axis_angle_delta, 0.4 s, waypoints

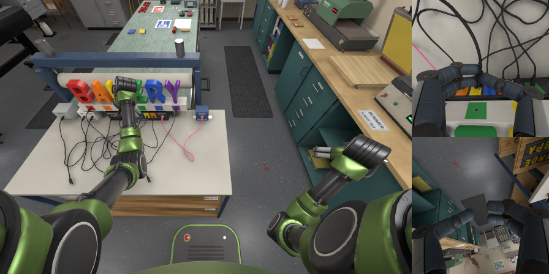R 423 -486 175, 49 11 -86, 11 98 19, 18, tips 0 -18 130, 12 17 130, -12 17 130. L 671 391 112, -3 -8 -100, 21 97 -8, 2, tips 0 8 125, 12 -11 130, -12 -11 131. Base. Head 0 55. Camera 106 0 760, 57 0 -82, 0 -100 0

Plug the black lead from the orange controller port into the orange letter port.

right position: 0.0 0.0 0.0; rotation: 0.97 0.24 -0.01 0.1; gripper: 1.8; thumb: 0.0 0.0 0.0; index: 0.0 0.1 0.0; middle: 0.0 0.1 0.0
left position: 2.5 3.4 -0.6; rotation: 0.06 0.02 1.00 9.1; gripper: 0.0; thumb: 0.0 -1.6 -1.1; index: 0.0 1.6 -1.0; middle: 0.0 1.8 -1.2
base: 0.0 0.0 0.0
